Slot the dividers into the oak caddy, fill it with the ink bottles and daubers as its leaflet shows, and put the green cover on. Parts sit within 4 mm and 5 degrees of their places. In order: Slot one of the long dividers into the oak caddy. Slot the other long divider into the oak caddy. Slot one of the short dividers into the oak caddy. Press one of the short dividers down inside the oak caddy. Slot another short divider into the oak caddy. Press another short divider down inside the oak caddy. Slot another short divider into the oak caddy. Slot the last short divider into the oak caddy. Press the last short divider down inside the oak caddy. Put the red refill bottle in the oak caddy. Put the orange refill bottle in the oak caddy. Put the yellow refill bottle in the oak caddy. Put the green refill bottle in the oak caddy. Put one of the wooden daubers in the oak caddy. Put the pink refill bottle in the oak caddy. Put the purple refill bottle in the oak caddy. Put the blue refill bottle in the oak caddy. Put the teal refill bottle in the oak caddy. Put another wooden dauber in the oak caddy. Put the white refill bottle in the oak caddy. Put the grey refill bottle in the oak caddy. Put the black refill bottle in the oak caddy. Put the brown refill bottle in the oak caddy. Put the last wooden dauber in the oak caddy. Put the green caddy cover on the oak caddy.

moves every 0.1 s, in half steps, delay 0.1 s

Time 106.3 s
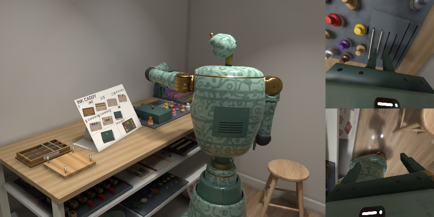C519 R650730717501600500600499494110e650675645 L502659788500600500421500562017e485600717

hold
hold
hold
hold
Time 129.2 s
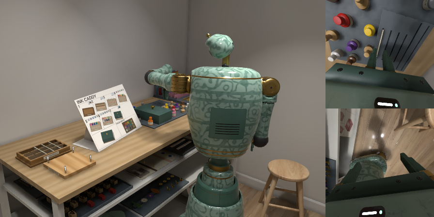C519 R644730712501600500600499494110e644676640 L508664784501600500422501562017e484606715

L507556506500502500500
L506552504
L503538501
L503524501503500501500
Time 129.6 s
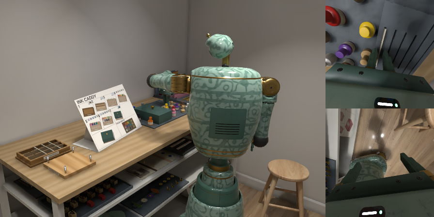C519 R644730712501600500600499494110e644676640 L509674785501600499422501563017e487610716

L502510499
hold
hold
L499498498500500500483
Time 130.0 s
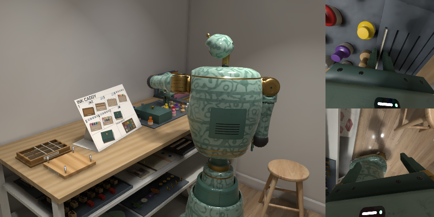C519 R644730712501600500600499494110e644676640 L510677785500600500422500563017e488612716

hold
hold
L500500500
L500498500
L500488500
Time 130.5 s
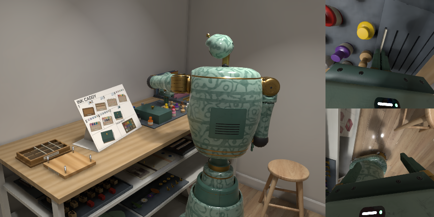C519 R644730712501600500600499494110e644676640 L509677785500600500422500563002e488612716

L499476498
L496458495
L491444489501498497500
L472438470503492497500
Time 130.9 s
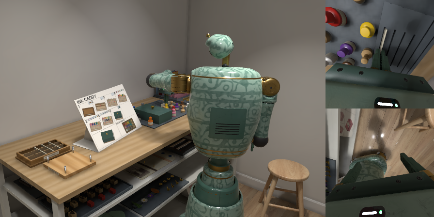C519 R644730712501600500600499494110e644676640 L509670784500600501422500563002e486610716

L452436453505488496500
L436440440506484493500
L429444434508482492500
L425448434507482495500
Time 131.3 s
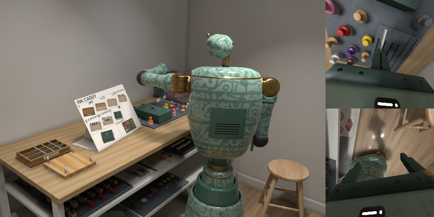C519 R644730712501600500600499494110e644676640 L498657774504600506416500555002e472604706

L423450435507482495500
L421454435507480495500
L417454437507480495500
L415454440505480496500
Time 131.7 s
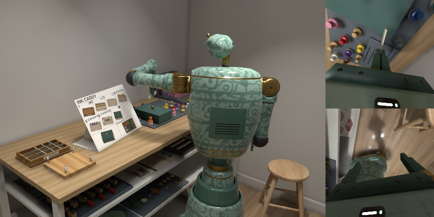C519 R644730712501600500600499494110e644676640 L482647760506599513409500542002e457600687

L414454445506482498500
L412454445504482498500
L411454446504480498500
L407456448502478499500
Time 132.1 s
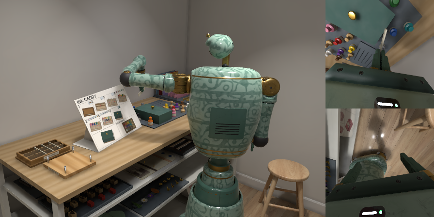C519 R644730712501600500600499494110e644676640 L460636747505598518404500527002e449596667

L407460448500480500500
L407464448500480500500
L407468443501478502500
L409476436501476502500
